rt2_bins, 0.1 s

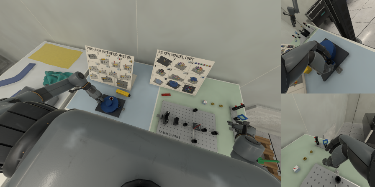R 378 -491 162, 63 11 -77, 16 -99 0, 29, tips 17 24 124, 26 69 125, 6 70 124, -13 41 67. L 307 429 57, 0 0 -100, 28 96 0, 24, tips 17 -26 123, 25 -67 124, 6 -68 125, -13 -40 66. Base. Head 17 62. Camera 112 19 748, 45 14 -88, 29 -96 0

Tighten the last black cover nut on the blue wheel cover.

0 128 128 128 128 128 128 178 128 128 128 128 128 128 128 128 128 128 128 128 128 128 128 128 128 173 189 128 128 128 128 128 128 128 128 128 128 128 128 128 128 128 128 128
